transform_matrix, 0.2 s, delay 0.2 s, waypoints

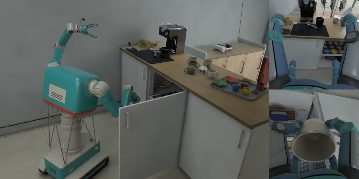R 568 -253 559, 57 3 -82, 69 53 49, 57, tips 0 -35 123, 35 0 123, 0 35 123, -36 0 123. L 492 162 1172, 87 -48 -14, -22 -62 75, 126, tips 0 73 123, 73 0 123, 0 -73 123, -73 0 123. Base. Camera -1053 -1368 1618, 74 51 -43, 58 -81 3
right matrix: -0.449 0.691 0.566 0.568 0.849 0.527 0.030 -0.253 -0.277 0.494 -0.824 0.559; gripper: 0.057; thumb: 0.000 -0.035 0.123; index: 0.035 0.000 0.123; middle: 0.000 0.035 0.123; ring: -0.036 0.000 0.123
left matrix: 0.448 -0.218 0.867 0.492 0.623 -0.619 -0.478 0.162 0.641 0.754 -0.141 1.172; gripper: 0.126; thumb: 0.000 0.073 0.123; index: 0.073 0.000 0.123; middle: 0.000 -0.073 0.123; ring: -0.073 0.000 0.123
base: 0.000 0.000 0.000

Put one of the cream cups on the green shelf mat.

right matrix: -0.424 0.701 0.573 0.564 0.860 0.509 0.014 -0.260 -0.282 0.499 -0.820 0.555; gripper: 0.044; thumb: 0.000 -0.021 0.119; index: 0.015 -0.004 0.117; middle: 0.000 0.017 0.118; ring: -0.016 -0.004 0.117
left matrix: 0.450 -0.219 0.866 0.492 0.620 -0.621 -0.479 0.162 0.643 0.752 -0.144 1.172
base: 0.000 0.000 0.001
